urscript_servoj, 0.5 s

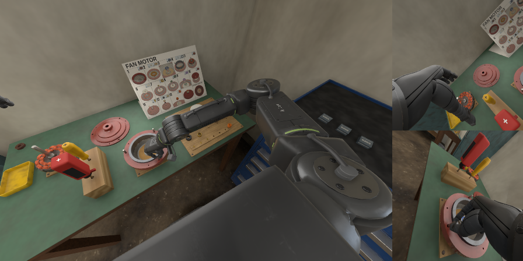R joints 76 38 -98 123 51 -50 35, 403 1 73, 0 0 -100, 49 87 0, 0, tips 13 30 104, 13 47 106, 6 37 55, -9 35 50, -18 34 45. L joints 147 61 -128 114 91 -67 49, 502 271 351, 0 0 -100, -100 0 0, 81, tips 13 10 103, 18 -89 104, 3 -90 105, -11 -90 102, -24 -88 86. Torso joints 715. Base. Camera 119 -33 569, 53 -27 -80, -46 -89 0
servoj([1.3232, 0.6605, -1.7102, 2.1416, 0.8918, -0.8753, 0.6060]) # right
rq_move(255) # right
set_thumb([0.013, 0.030, 0.104]) # right
set_index([0.013, 0.047, 0.106]) # right
set_middle([0.006, 0.037, 0.055]) # right
set_ring([-0.009, 0.035, 0.050]) # right
set_little([-0.018, 0.034, 0.045]) # right
servoj([2.5648, 1.0621, -2.2367, 1.9814, 1.5850, -1.1777, 0.8602]) # left
rq_move(0) # left
set_thumb([0.013, 0.010, 0.103]) # left
set_index([0.018, -0.089, 0.104]) # left
set_middle([0.003, -0.090, 0.105]) # left
set_ring([-0.011, -0.090, 0.102]) # left
set_little([-0.024, -0.088, 0.086]) # left
set_torso([0.715])
set_base([0.000, 0.000, 0.0000])

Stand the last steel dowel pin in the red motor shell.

servoj([1.3123, 0.6586, -1.7137, 2.1367, 0.8785, -0.8711, 0.6074]) # right
set_thumb([0.014, 0.037, 0.102]) # right
set_index([0.015, 0.040, 0.103]) # right
set_ring([-0.008, 0.034, 0.050]) # right
set_base([0.000, 0.000, 0.0001])
